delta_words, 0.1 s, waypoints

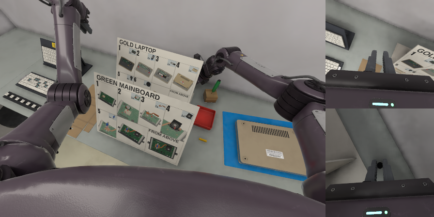R 168 602 548, -31 89 34, 73 -1 69, 12. L -330 329 600, 4 90 43, 100 0 -10, 14. Base. Camera 643, 0 85 52, 100 0 0

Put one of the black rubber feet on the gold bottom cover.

R right 10 up 30 near 10 tipaway 0 close 12 L right 1 up 1 tipaway 0 B500500500
